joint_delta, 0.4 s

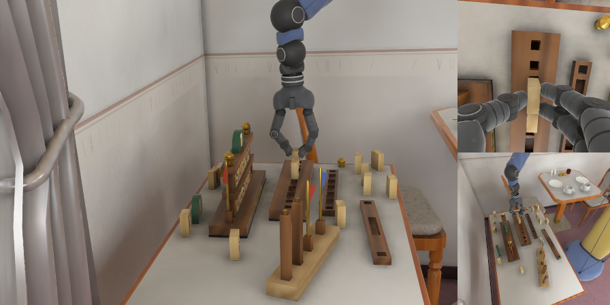R joints 84 67 -116 96 -61 -4 -44, 637 -584 93, -4 1 -100, -95 31 4, 13, tips 0 -19 176, 15 16 178, -15 16 178. Torso joints 860. Base. Camera 979 854 541, -10 -95 -29, -99 12 -5

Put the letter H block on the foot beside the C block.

R491497499495508498498488t500514494i500488496m500488496 B500500500
